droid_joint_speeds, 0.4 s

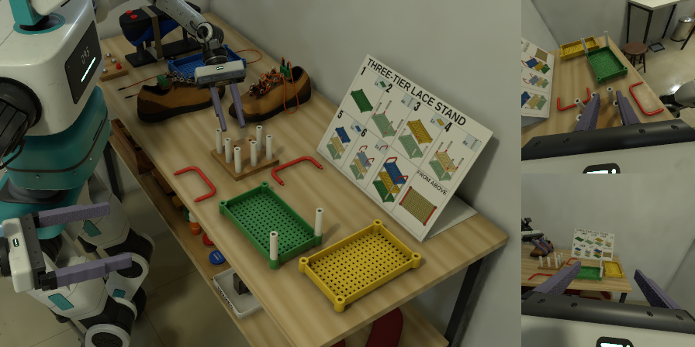R joints -38 15 78 133 -59 77 -52, 283 -387 285, 86 48 -16, 49 -87 1, 128. L joints 68 77 -87 118 -66 34 -49, 433 166 131, 28 -73 -62, -93 -36 0, 38. Torso joints 357. Camera 577 -1042 979, -5 77 -64, 100 5 -1

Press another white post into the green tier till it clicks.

[0.00, 0.00, 0.00, 0.00, 0.00, 0.00, 0.00, 0.00, -0.26, 0.44, 0.06, -0.10, 0.71, 0.35, -1.11, 0.70, 0.000]
